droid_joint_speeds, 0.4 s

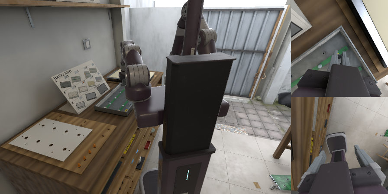R joints -17 28 2 136 0 15 17, 335 -104 152, 0 0 -100, 0 -100 0, 94. L joints 3 65 13 53 -7 33 18, 653 230 62, 26 7 -96, 27 -96 0, 14. Torso joints 764. Base. Camera -607 278 637, 85 -16 -50, -19 -98 -1

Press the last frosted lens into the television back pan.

[0.00, 0.00, 0.00, 0.00, 0.00, 0.00, 0.00, 0.00, 0.01, 0.14, 0.00, -0.08, -0.01, -0.06, 0.00, 0.99, 0.000, 0.000, 0.000, 0.000]
